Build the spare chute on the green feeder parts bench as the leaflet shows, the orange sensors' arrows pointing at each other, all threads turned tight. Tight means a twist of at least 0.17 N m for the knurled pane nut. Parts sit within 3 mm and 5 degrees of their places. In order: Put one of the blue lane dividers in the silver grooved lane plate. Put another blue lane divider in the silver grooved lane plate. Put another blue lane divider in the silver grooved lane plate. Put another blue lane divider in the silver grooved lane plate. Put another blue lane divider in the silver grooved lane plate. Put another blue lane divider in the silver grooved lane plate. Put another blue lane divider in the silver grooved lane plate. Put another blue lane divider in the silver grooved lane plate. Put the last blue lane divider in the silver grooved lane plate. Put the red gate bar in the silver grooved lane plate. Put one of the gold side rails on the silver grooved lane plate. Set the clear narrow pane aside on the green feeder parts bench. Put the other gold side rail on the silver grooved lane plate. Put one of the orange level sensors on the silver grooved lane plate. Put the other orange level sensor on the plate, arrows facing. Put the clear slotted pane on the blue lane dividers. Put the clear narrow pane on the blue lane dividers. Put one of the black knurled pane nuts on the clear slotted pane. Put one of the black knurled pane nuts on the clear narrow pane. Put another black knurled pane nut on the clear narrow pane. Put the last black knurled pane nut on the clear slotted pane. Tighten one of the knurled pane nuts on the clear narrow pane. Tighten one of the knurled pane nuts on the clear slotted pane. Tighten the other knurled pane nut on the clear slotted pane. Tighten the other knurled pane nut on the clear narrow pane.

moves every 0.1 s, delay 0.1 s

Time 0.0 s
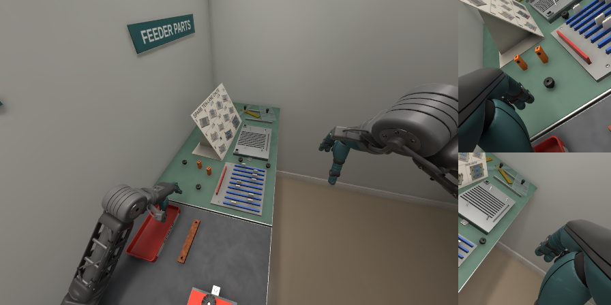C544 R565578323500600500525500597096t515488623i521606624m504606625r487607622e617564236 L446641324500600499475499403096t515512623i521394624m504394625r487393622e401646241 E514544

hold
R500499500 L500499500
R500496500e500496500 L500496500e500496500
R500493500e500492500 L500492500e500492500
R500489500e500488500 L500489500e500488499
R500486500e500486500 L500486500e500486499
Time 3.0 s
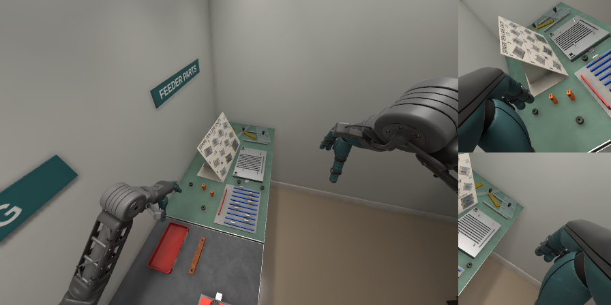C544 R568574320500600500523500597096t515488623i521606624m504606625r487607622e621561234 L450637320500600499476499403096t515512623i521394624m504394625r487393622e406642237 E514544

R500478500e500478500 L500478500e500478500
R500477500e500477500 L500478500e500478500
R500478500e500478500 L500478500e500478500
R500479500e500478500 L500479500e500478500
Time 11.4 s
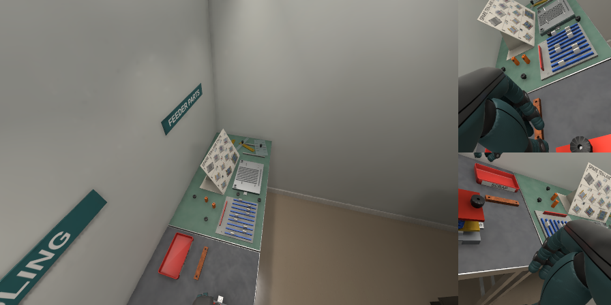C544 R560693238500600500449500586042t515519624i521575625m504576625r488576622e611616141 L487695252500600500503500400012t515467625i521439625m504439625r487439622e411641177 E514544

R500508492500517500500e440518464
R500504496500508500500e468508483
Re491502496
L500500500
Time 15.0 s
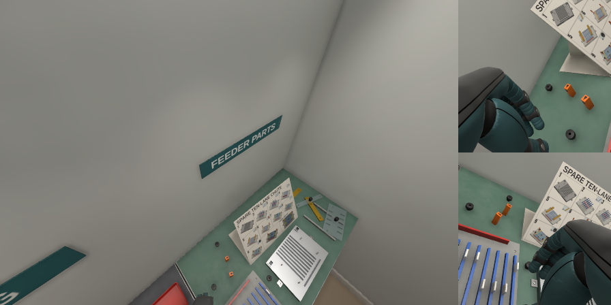C544 R557695243500600500460500592042t515519624i521575625m504576625r488576622e595620139 L484695258500600500506500400012t515467625i521439625m504439625r487439622e410640180 E514544

B562454558
B559451557
B557450557
B554449556
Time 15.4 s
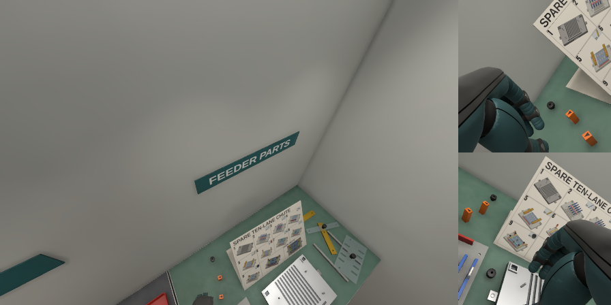C545 R557695237500600500462500592042t515519624i521575625m504576625r488576622e593621133 L484695253500600500504500400012t515467625i521439625m504439625r487439622e409641178 E514544

L500500501500500500500 B550449554
B546448553
B542449551
B538450549
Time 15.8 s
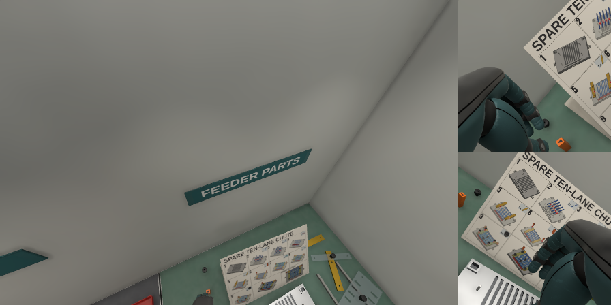C544 R558696243500600500461500592042t515519624i521575625m504576625r488576622e595622139 L485696258500600500505500400012t515467625i521439625m504439625r487439622e411642181 E514544

B534452547
B530453545
L499500500 B527455543
B523458540
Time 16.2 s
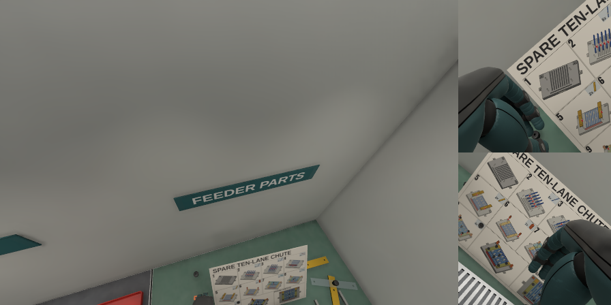C543 R557695241500600500461500592042t515519624i521575625m504576625r488576622e593621137 L484695257500600500505500400012t515467625i521439625m504439625r487439622e409641180 E514544

B520462536
B517465533
B514468530
B512472527
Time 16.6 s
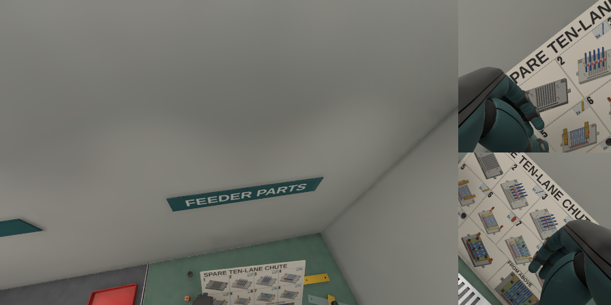C544 R561693236500600500462500592042t515519624i521575625m504576625r488576622e597619132 L488693252500600500504500400012t515467625i521439625m504439625r487439622e413639176 E514544

B510476523
B508479520
B506483516
B504487512
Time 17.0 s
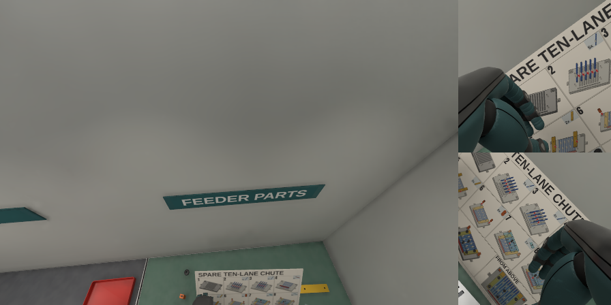C544 R561697237500600500463500593042t515519624i521575625m504576625r488576622e596622132 L489696253500600500503500400012t515467625i521439625m504439625r487439622e412642178 E514544

B503492508
B502496505
hold
hold
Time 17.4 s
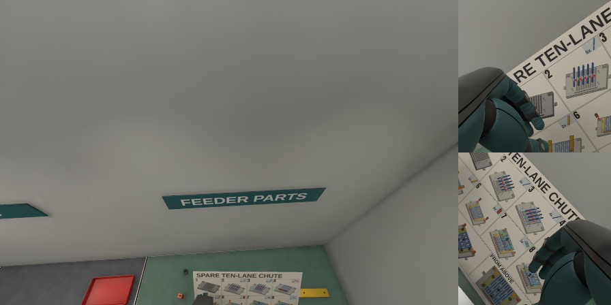C543 R557694237500600500463500593042t515519624i521575625m504576625r488576622e590619132 L484694254500600500502500400012t515467625i521439625m504439625r487439622e407639180 E514544

hold
hold
hold
E499502
E489519
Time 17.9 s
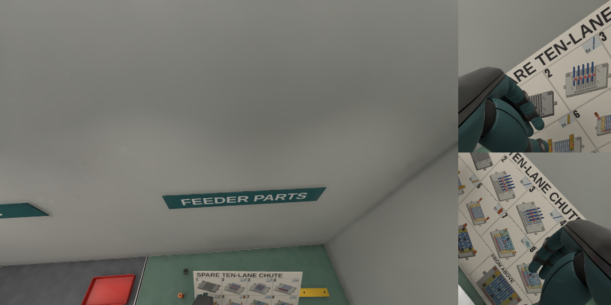C543 R555693236500600500464500593042t515519624i521575625m504576625r488576622e587618131 L482693254500600500501500400012t515467625i521439625m504439625r487439622e405638180 E514544

E474547
E457575
E450589
E454580
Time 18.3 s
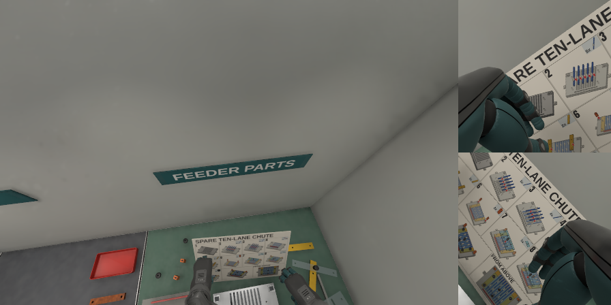C553 R553693239500600500458500591042t515519624i521575625m504576625r488576622e594618136 L480692251500600500509500400012t515467625i521439625m504439625r487439622e408638172 E506558

E470553
hold
hold
hold
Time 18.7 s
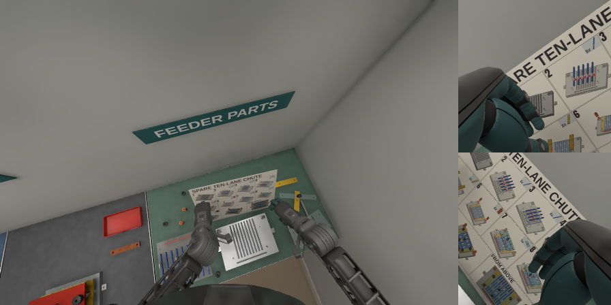C568 R554683254500600500443500582042t515519624i521575625m504576625r488576622e611608160 L480683255500600500525500403012t515467625i521439625m504439625r487439622e422628164 E500569

hold
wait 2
R488506501500490500500e500509510 L497507489499508500500
R477512503500480500500e500518520 L494514477499518500500
R479517505500472500500e504520529 L489521468498526500500
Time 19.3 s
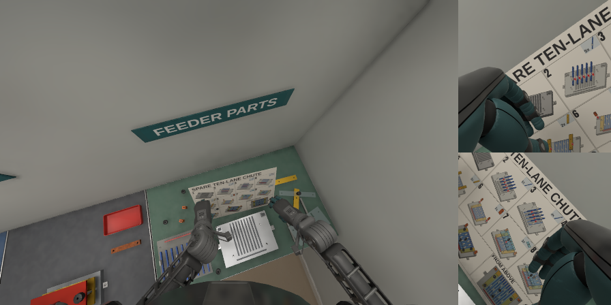C569 R550685255500600500432500573042t515519624i521575625m504576625r488576622e612612164 L478685250500600499514499401012t515467625i521439625m504439625r487439622e415625164 E500569

R491519505500468500500e516512538 L489524463498529500500
R507521505500466500500e532500549 L489525460498531500500
R519522505500466500500e537491554 L489525460497531500500
R530522506500466500500e530489550 L489525461497531500500
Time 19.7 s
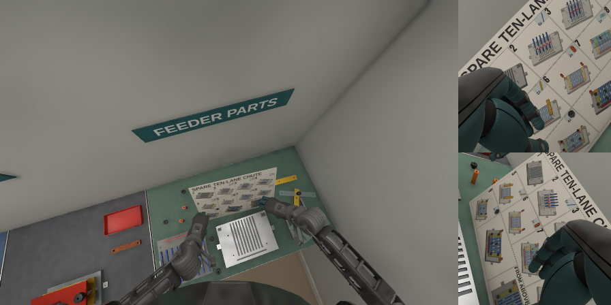C569 R549693257500600500408500540042t515519624i521575625m504576625r488576622e622613183 L474694236499600497476497403012t515467625i521439625m504439625r487439622e393615169 E500569

R536521506499466500500e519492542 L489525460498531501500
R540522505499465500500 L488526459498531501500
R543521505500466501500 L489526460498531501500
R540518505500470501500 L489526461498531502500
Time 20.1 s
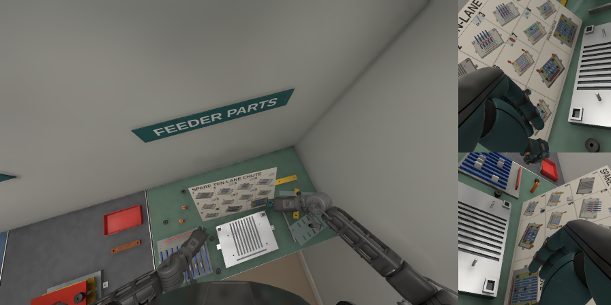C569 R564702259501600500400501491042t515519624i521575625m504576625r488576622e628611198 L470705219496600496436494423012t515467625i521439625m504439625r487439622e381608178 E500569

R533515504500475500500 L489526460498531502500
R519509502500485500500 L488526461498531502500
L489527464498528502500
L494528476498519501500
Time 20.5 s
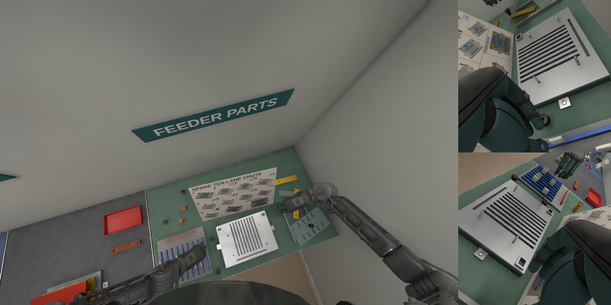C569 R575707260499600500407500463042t515519624i521575625m504576625r488576622e627612203 L465716203491600497409490459012t515467625i521439625m504439625r487439622e377609187 E500569

L497528488499509500500
R500500501 L500518497
hold
L500500501500500500500
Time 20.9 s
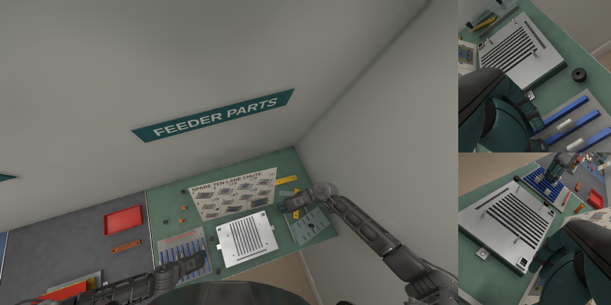C569 R575707260500600500407500463042t515519624i521575625m504576625r488576622e627613203 L464725198490599497405490471012t515467625i521439625m504439625r487439622e379612188 E500569

R500500500
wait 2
R501500500
R501501499
hold
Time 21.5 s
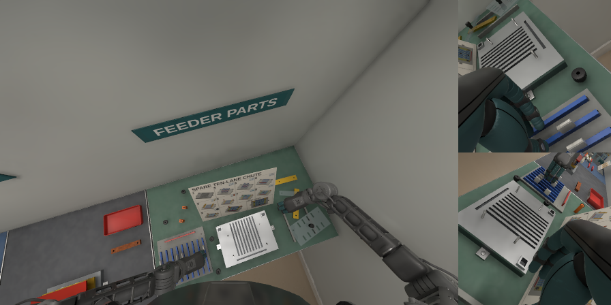C569 R576707260500600500407500463042t515519624i521575625m504576625r488576622e627612203 L464725198490599497405490471012t515467625i521439625m504439625r487439622e379612188 E500569

hold
hold
L505505493
L509511486
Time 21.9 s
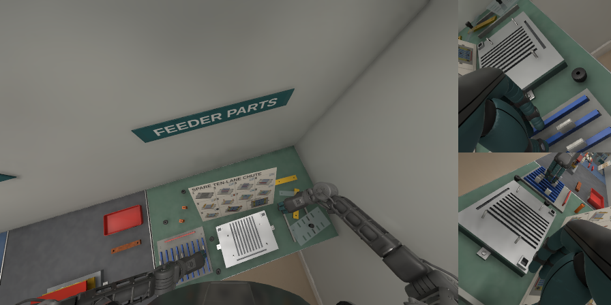C569 R576707260500600500407500463042t515519624i521575625m504576625r488576622e627612203 L464725197490599497405490471012t515467625i521439625m504439625r487439622e380613188 E500569

L512515483
L509516486
L506516491
L502515495
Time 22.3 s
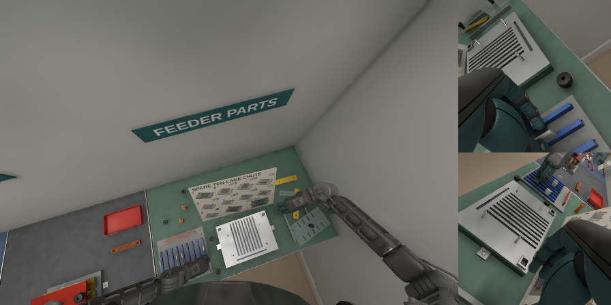C569 R576707260500600500407500463042t515519624i521575625m504576625r488576622e627612203 L468732191490599497405490471012t515467625i521439625m504439625r487439622e386617182 E500569

L501510500
hold
L500500500
hold
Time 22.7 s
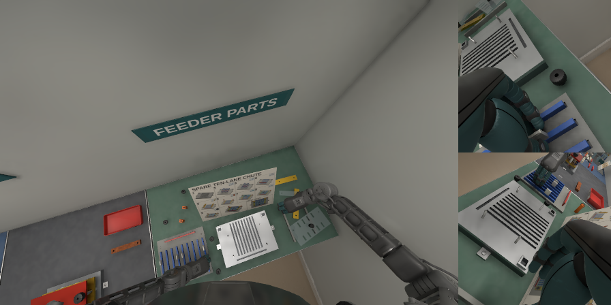C569 R576707260500600500407500463042t515519624i521575625m504576625r488576622e627612203 L468734191490599497405490471012t515467625i521439625m504439625r487439622e388618182 E500569

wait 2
Lt500495500i500505500m500505500r500505500
hold
Lt500497499i500501500m500501500
Lt500492498i500504499m500502499
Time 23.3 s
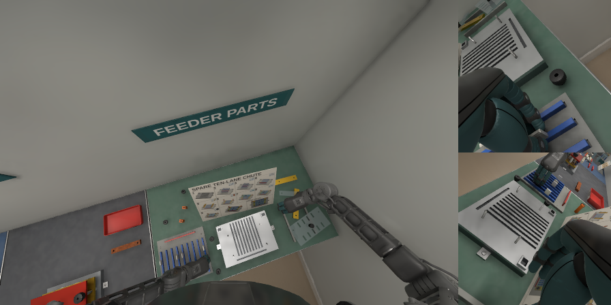C569 R576707260500600500407500463042t515519624i521575625m504576625r488576622e627612203 L468734191490599497405490471004t515463625i521443625m504443625r487443622e388618182 E500569

L500496500t500499500i500501500m500501500
L500489500t500497499i500503499m500502499r500505500
L500480500t501491497i499506498m500503499
L500471500t501487495i499507497m500504498
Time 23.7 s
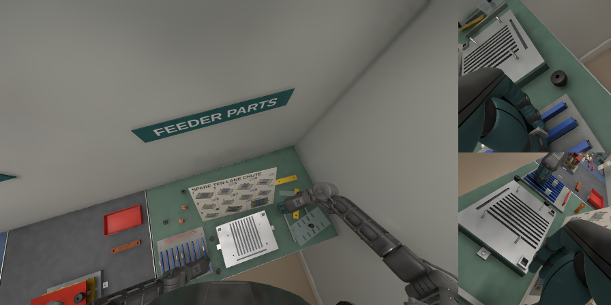C569 R576707260500600500407500463042t515519624i521575625m504576625r488576622e627612203 L468731191490599497405490471002t515461624i521444625m504444625r487446622e385616182 E500569

L500468500t501489496i500506498e483485507
L500471499r500501500e485487507
L500480500i500507498e490491504
L501490500e496495501
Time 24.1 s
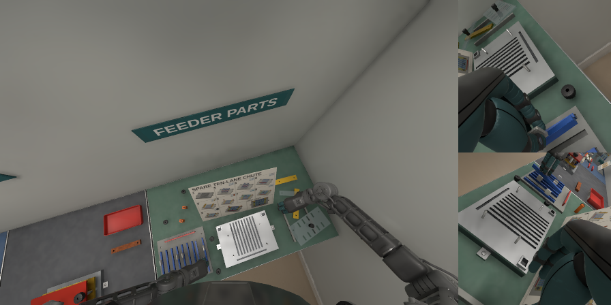C569 R576707260500600500407500463042t515519624i521575625m504576625r488576622e627613203 L468719191490599497405490471001t515460624i521444625m504444625r487449622e379610184 E500569

L500497500e500499500
Lt501491497i499506498
Lt501492498i499505498
Lt501493498
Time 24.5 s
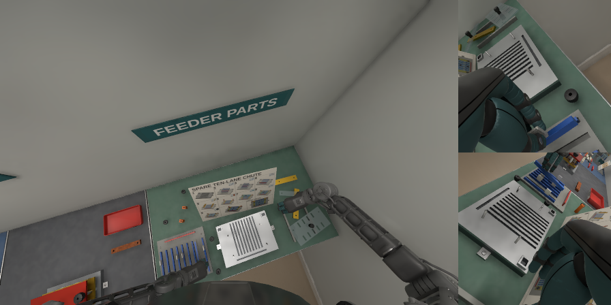C569 R576707260500600500407500463042t515519624i521575625m504576625r488576622e627612203 L468718191490599497405490471001t515460624i521444625m504444625r487449622e379610184 E500569

L503500501t501494498i500504498m500503499
L515500506501500499500t501495498m500502499
L529500512502500498500t501496498i500503499
L540500517503501496500t500495498
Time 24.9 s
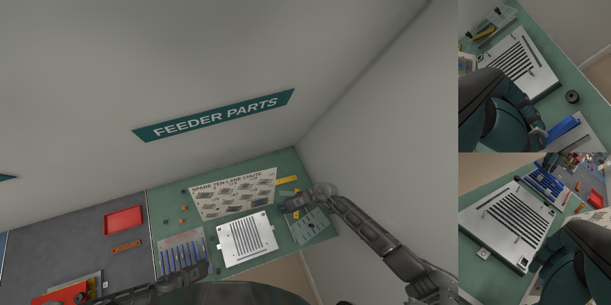C569 R576707260500600500407500463042t515519624i521575625m504576625r488576622e627612203 L472718193491600498405491471002t515461624i521444625m504444625r487449622e382613184 E500569

L544501519504501496500t501491497i500505498m501503499
L545501520504500496500t501487495i499508497m501504498
L547500519504500496500t501486495
L546500520504500496500
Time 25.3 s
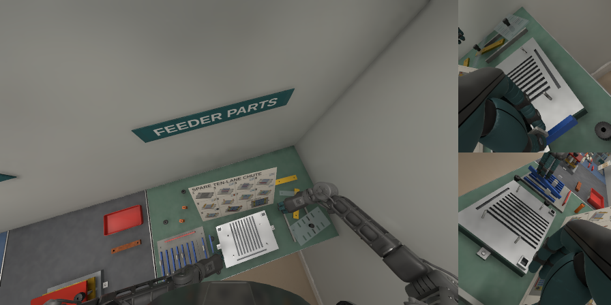C569 R576707260500600500407500463042t515519624i521575625m504576625r488576622e627612203 L491718201497600503404498471001t515460623i521445625m504444625r487449622e393624185 E500569

L545501519504500496500t502486495i500509497m500505498
L540507517505500496500
L532513514505500497500
L520519508505500499500t501488496i499508497
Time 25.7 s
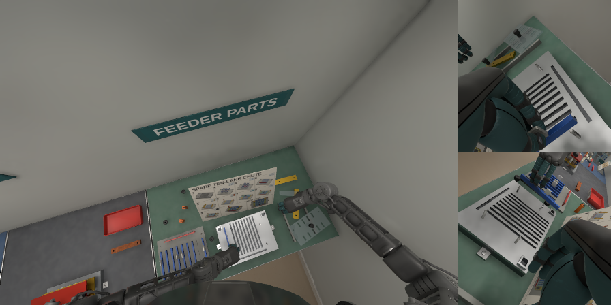C569 R576707260500600500407500463042t515519624i521575625m504576625r488576622e627612203 L509720209502599510404505471000t515460623i521445625m504444625r487449622e406632186 E500569

L508521503504500500500t501489496i499507497m500504498
L501515499t501490497
Lt501492497i500506498m500503499
L500500501
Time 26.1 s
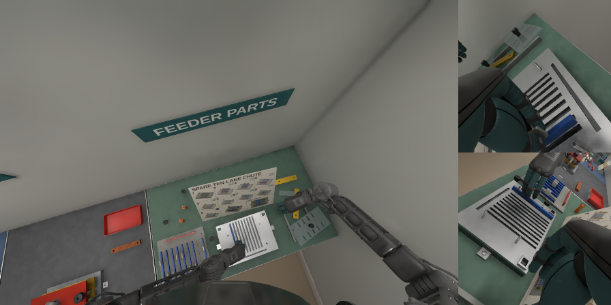C569 R576707260500600500407500463042t515519624i521575625m504576625r488576622e627612203 L512727210502599514404506471001t515460624i521445625m504444625r487449622e411633184 E500569

Li500505498
L500500500501500500500t501493498
L500503501503501501500
L501506501504502503500t501492497
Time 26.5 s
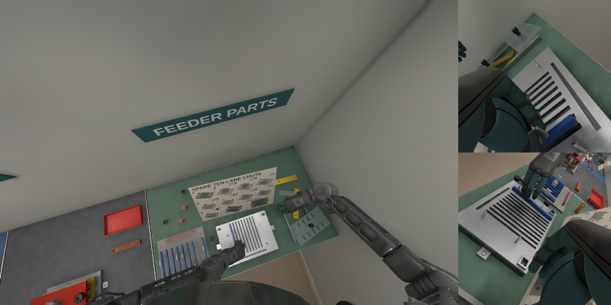C569 R576707260500600500407500463042t515519624i521575625m504576625r488576622e627612203 L512727210502599515404507471001t515460624i521445625m504444625r487449622e412633183 E500569

L501507501
L501507500
L500505499t501491497i499506498
L501503498t501489497i499507498m500504498
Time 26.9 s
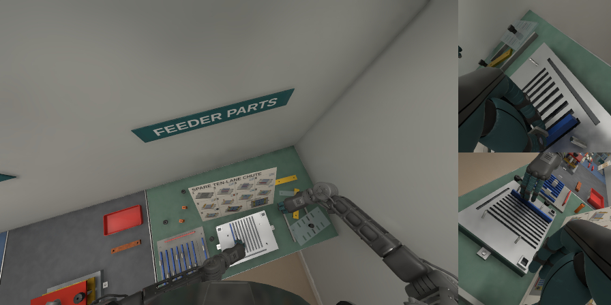C569 R576707260500600500407500463042t515519624i521575625m504576625r488576622e627612203 L512730211500598518404505473001t515460624i521444625m504444625r487449622e414634182 E500569

L500502499499500499500
L499502500498500499500
L499502501498500499500t501492497i500506498
L500502502498500499500t500495498i500504499m500503499
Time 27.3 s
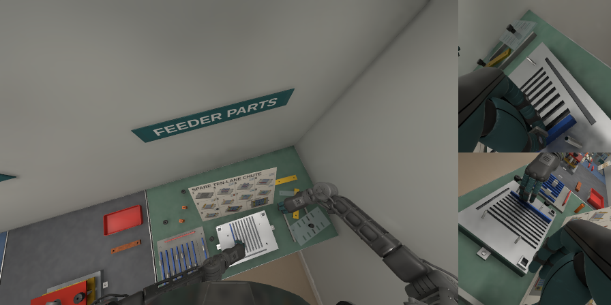C569 R576707260500600500407500463042t515519624i521575625m504576625r488576622e627612203 L512731210501599516404506473001t515460624i521444625m504444625r487449622e414634183 E500569

L500502501t500497499i500503499m500502499
L500501501499500500500t500498499
Li500502499m500501499
Lt500498500i500501500
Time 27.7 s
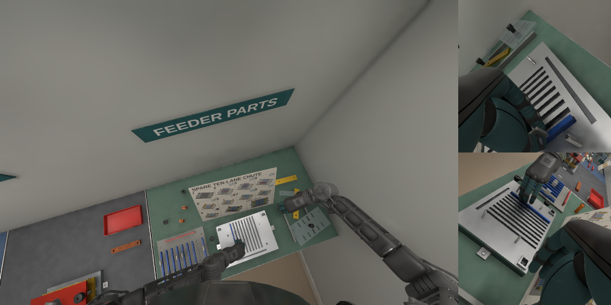C569 R576707260500600500407500463042t515519624i521575625m504576625r488576622e627612203 L513731211502599514404506473002t515461624i521445625m504444625r487449622e414635185 E500569

hold
Lt500499500i500501500
Lt500501499i500499499m500499500r500499500
Lt500503499i500497499m500497500r500496500
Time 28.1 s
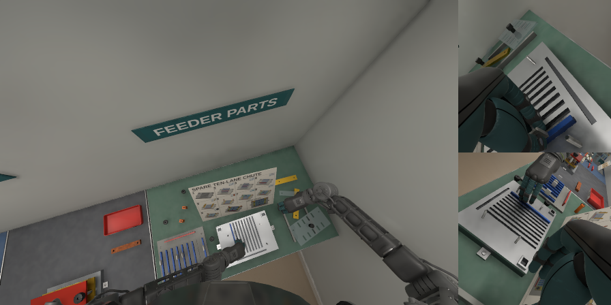C569 R576707260500600500407500463042t515519624i521575625m504576625r488576622e627612203 L513731211502599514404506473003t515462624i521444625m504444625r487449622e414635185 E500569

Lt500504500i500496500m500496500r500496500
L500500500r500496500
Lr500493500
hold
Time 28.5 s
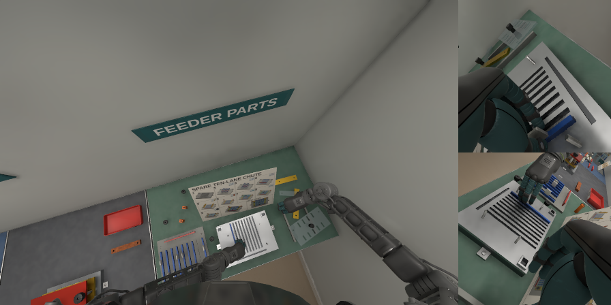C569 R576707260500600500407500463042t515519624i521575625m504576625r488576622e627612203 L512731211502599514404506473011t515466624i521440625m504440625r487443622e414635185 E500569

Lt500501500
hold
hold
L500487500
L497475499e484495504
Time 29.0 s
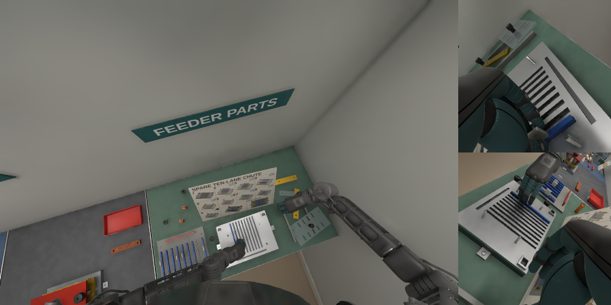C569 R576707260500600500407500463042t515519624i521575625m504576625r488576622e627612203 L512731211502599514404506473012t515467624i521440625m504440625r487439622e413634185 E500569

L485471495499500501500
L471476492497500502500
L459486488496499503500
L452495486496499503500
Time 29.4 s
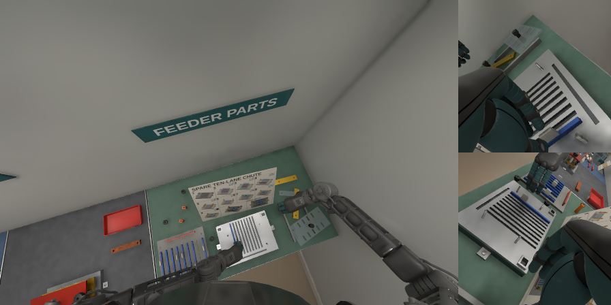C569 R576707260500600500407500463042t515519624i521575625m504576625r488576622e627612203 L504720208500599512404503473012t515467624i521440625m504440625r487439622e400629185 E500569

L449499484495499503500
L448500485495499504500
L449500485495500504500
L449501484495500503500
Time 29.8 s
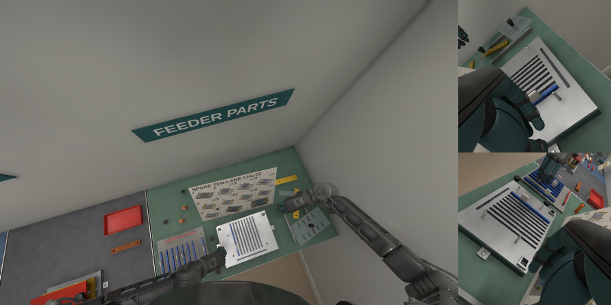C569 R576707260500600500407500463042t515519624i521575625m504576625r488576622e627612203 L483719201495600505404496471012t515467624i521440625m504440625r487439622e386618185 E500569

L449502485495499503500
L453505486495499503500
L467514490
L482522495499500501500
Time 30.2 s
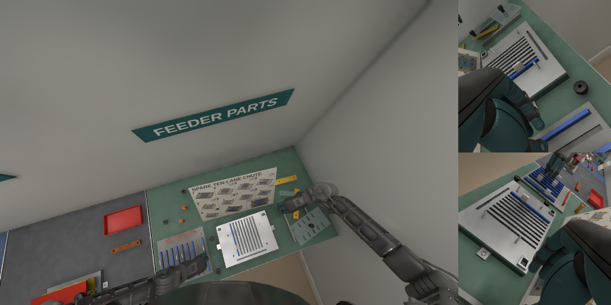C569 R576707260500600500407500463042t515519624i521575625m504576625r488576622e627612203 L463721195491600498405491471012t515467624i521440625m504440625r487439622e378609186 E500569

L494517497499500501500
hold
hold
R500500500
